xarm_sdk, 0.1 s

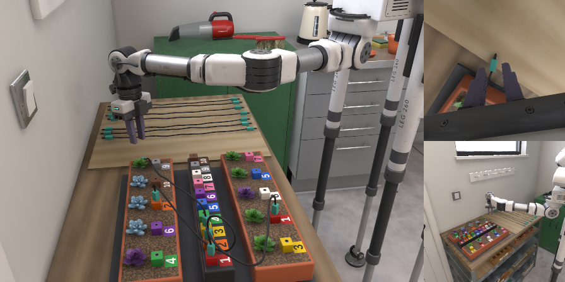R 858 -103 84, -3 10 -99, -82 -58 -3, 24. Base. Camera 1015 884 609, -32 -81 -48, -93 37 -1
arm.set_servo_cartesian([857.5, -102.8, 84.1, -178.1, 5.6, -54.6])
arm.set_gripper_position(183)
base.move(0.0, 0.0, 0.0)

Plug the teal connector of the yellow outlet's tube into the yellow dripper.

arm.set_servo_cartesian([858.0, -96.1, 75.9, -181.8, 3.5, -60.0])
base.move(0.1, 0.1, 0.0)
